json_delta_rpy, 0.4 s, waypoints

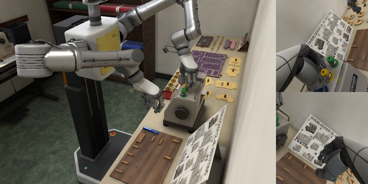R 496 -275 291, 0 0 -100, 100 1 0, 24, tips 15 31 134, 25 71 135, 7 71 135, -11 43 71. L 568 5 269, -1 0 -100, -78 63 0, 25, tips 15 -29 133, 26 -70 135, 7 -70 135, -11 -44 64. Base. Camera 804 -996 894, -38 74 -55, 90 44 -4

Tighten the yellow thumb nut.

{"right": {"position": {"x": -0.2, "y": -0.4, "z": 0.1}, "rotation": {"roll": 0.1, "pitch": 0.0, "yaw": 0.0}, "thumb": {"thumb_x": 0.2, "thumb_y": -0.9, "thumb_z": 0.0}, "index": {"index_x": 0.1, "index_y": 0.7, "index_z": -0.4}, "middle": {"middle_x": 0.0, "middle_y": -0.2, "middle_z": -0.4}, "ring": {"ring_x": 0.0, "ring_y": 0.3, "ring_z": -0.7}}, "left": {"position": {"x": 0.1, "y": -1.0, "z": 8.7}, "rotation": {"roll": 0.0, "pitch": 0.0, "yaw": 42.2}, "grip": 0.25, "thumb": {"thumb_x": 0.3, "thumb_y": -0.7, "thumb_z": 0.4}, "index": {"index_x": 0.0, "index_y": -1.3, "index_z": 0.0}, "middle": {"middle_x": 0.0, "middle_y": -0.9, "middle_z": 0.0}, "ring": {"ring_x": 0.0, "ring_y": 1.0, "ring_z": 6.0}}, "base": {"forward": 0.1, "left": -0.1, "turn_left": 0.0}}
